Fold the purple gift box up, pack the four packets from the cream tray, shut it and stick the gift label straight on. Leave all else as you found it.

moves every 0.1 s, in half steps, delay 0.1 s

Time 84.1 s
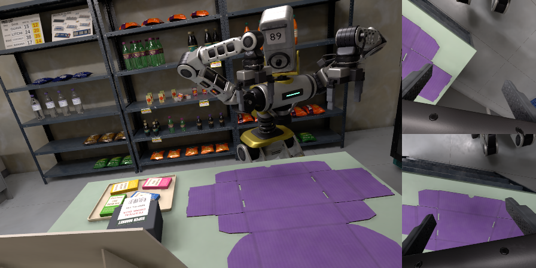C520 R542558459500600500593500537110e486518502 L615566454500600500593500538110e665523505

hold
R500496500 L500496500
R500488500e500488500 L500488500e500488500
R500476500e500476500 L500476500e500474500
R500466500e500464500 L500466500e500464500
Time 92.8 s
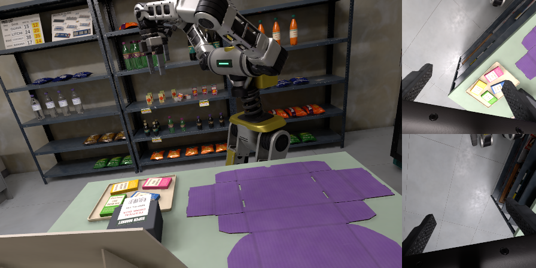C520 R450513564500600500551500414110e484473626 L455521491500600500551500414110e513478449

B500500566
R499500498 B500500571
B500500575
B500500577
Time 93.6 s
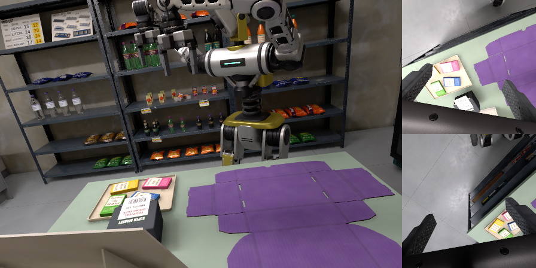C520 R446513520500600500583500444110e451473590 L483521456500600500583500445110e553478443

B500500580
B500500577
B500500574
B500500570
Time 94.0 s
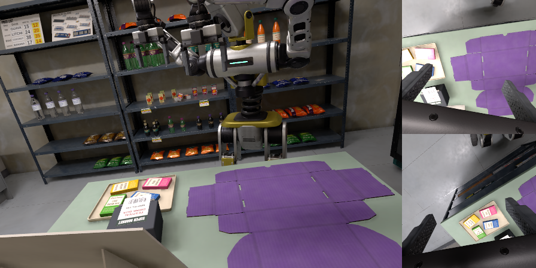C520 R453513496500600500594500466110e440473565 L504521443500600500594500467110e576478448

B500500566
B500500561
B500500555
L498498501 B500500548
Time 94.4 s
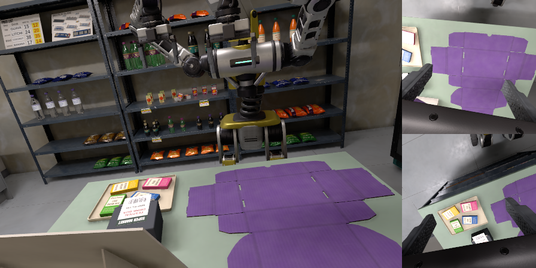C520 R463513477500600500599500486110e436473543 L524521436500600500599500487110e593478456

B500500541
B500500534
R498500501 B500500526
B500500518
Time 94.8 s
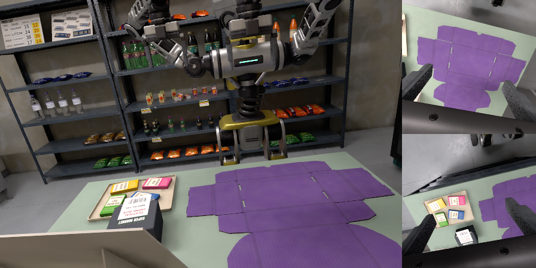C520 R471513467500600500600500499110e436473528 L537521434500600500600500500110e602478463

L497500500 B500500510
R498500501
hold
hold
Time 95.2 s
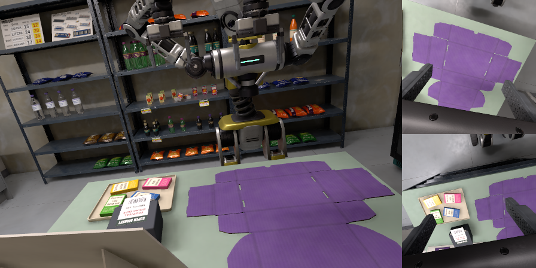C520 R474513464500600500600500503110e436473524 L541521434500600500600500503110e605478465

hold
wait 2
R503502500500502494500
R506506500501506489500
R510508499503508485500e494508505
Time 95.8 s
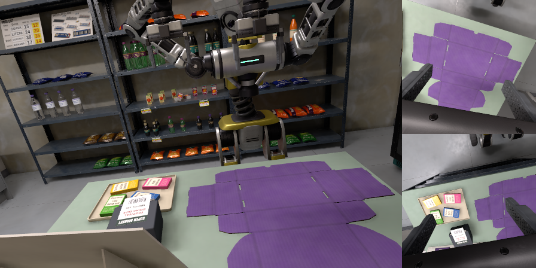C520 R474513465500600500600500503110e436473524 L540521434500600500600500503110e605478465

R514508501503510479500e492510506
R520508502504514473500e487516506
R523508499507516468500e484520506
R526506496507520462500e483524504
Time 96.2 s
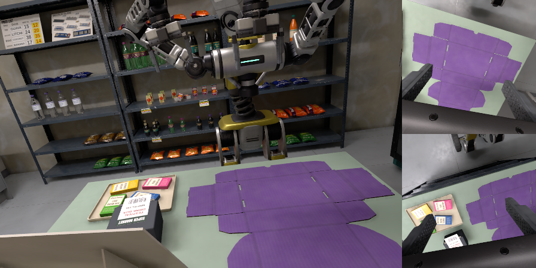C520 R477515465517598502598483494110e433476526 L540521434500600500600500503110e605478465

R530504495511522457500e478530505
R535498494512524453500e478532505
R535492489516528447500e477536507
R535486483519532442500e474542504
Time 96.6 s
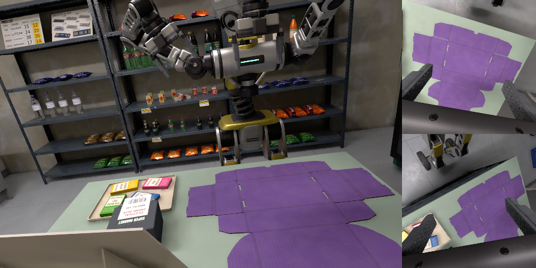C520 R483516464548588503585454476110e429482527 L540521434500600500600500503110e605478465

R533478477523534438500e474546501
R529472473528534437500e476550499
R521466463532534433500e478552495
R514462454540534429500
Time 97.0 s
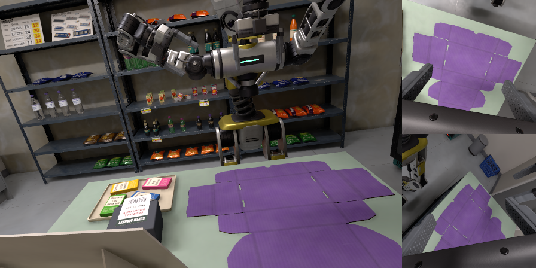C520 R491511459583556499547429448110e423492527 L540521434500600500600500503110e605478465

R506462445546534427500
R495466436553534426500e481560484
R485474426561530427500e483562480
R478488419568526426500e486562475
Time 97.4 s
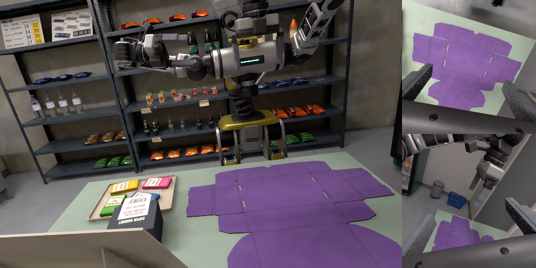C520 R492503447599507485492442419110e419505525 L540521434500600500600500503110e605478465

R476508410574522427500e489562472
R477530404580518427500e494556465
R484556401586514432500
R497582403592508435500
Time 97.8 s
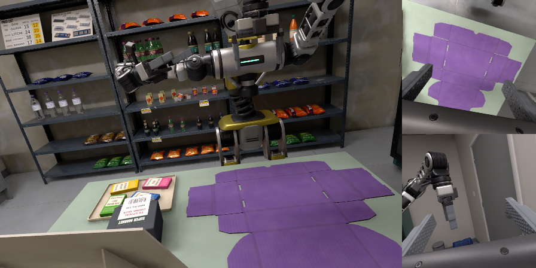C520 R487504428586468461461509408110e417518518 L540521434500600500600500503110e605478465

R513608410597504438500e507550452 Le499500498
R532630423601498443500e510540447
R556652439607494446500e515540443
R577668461609492455500e517538443
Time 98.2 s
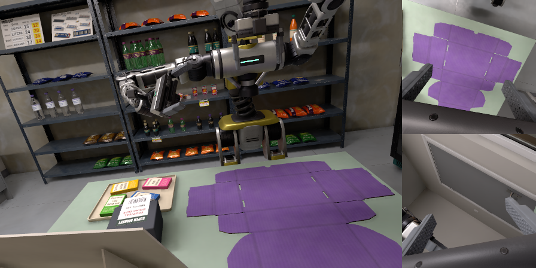C520 R489526408569470434481581444110e418529507 L540521434500600500600500503110e605478465

R592678488614488464500e523530438
R604680514616486475500e528520431
R598666532609486492500e531512432
R575632539595488506500e529502439
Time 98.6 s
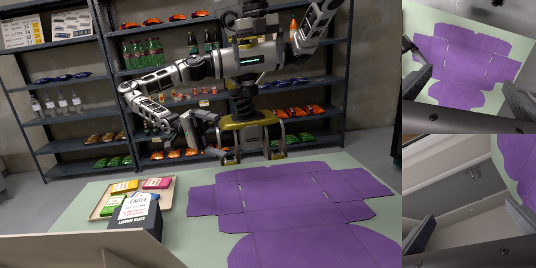C520 R509565404571511431510596525110e423536492 L540521434500600500600500503110e605478465

R548598535577490516500
R527572529560494525500
R511552522550496528500
R496536514542500530500
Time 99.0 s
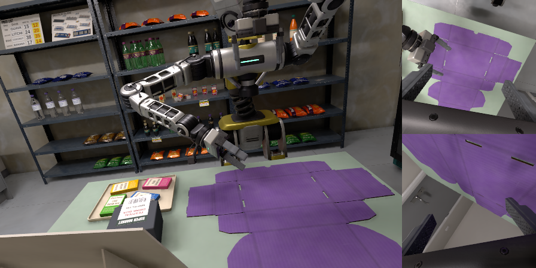C520 R522588412572553456499565576110e430537480 L540521434500600500600500503110e605478465

R488526510537502531500
R481518508533504532500
R477510507530506532500e524486469
R473502505526508533500e522488473
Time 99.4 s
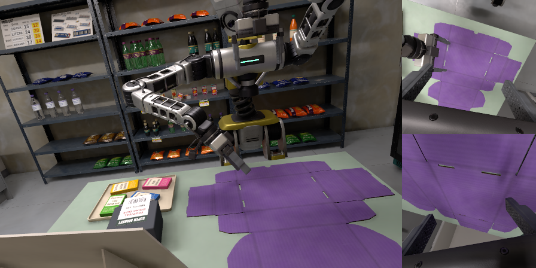C520 R520594414556579475489538592110e435533473 L540521434500600500600500503110e605478465

R471496503522510532500e522490476
R471492503520510530500
R470490505518510527500
R470488505515510527500
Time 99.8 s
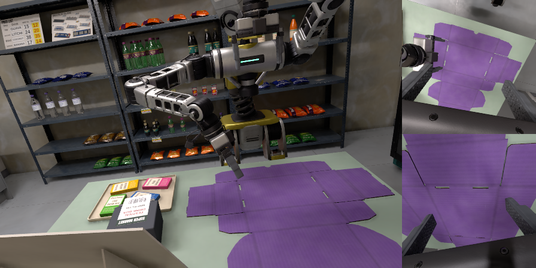C520 R514594415535593487489518598110e439530467 L540521434500600500600500503110e605478464

R473484505512510527500
R474482504509510523500e518492484
R477482504510510521500
R480484504507510518500
